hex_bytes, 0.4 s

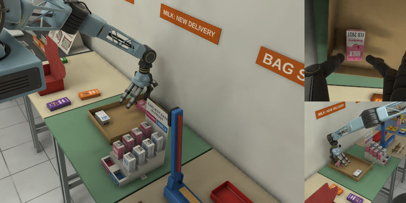R 5 866 1273, -5 100 -4, -71 -6 -70, 55, tips 0 -40 176, 30 122 159, 0 38 178, -30 125 157. Camera 925, 5 57 82, 100 -8 0

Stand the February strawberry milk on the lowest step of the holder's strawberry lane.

8007F38F97EA8087FAA40800800800800800800800800800800800800
